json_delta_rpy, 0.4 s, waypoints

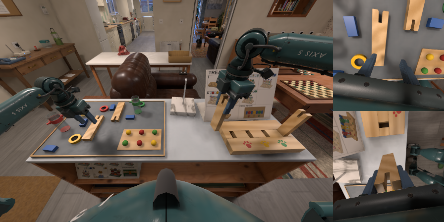R 437 -215 1077, 0 0 -100, -98 -18 0, 44. L 485 386 942, 8 -15 -99, -11 -98 14, 58. Base. Camera 113 -1 1349, 74 0 -67, 0 -100 0

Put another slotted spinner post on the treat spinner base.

{"right": {"position": {"x": 10.9, "y": -145.4, "z": -6.7}, "rotation": {"roll": -0.1, "pitch": 0.0, "yaw": -4.1}, "grip": 0.31}, "left": {"position": {"x": 7.4, "y": 24.8, "z": -8.0}, "rotation": {"roll": 7.0, "pitch": 3.2, "yaw": 6.0}}}
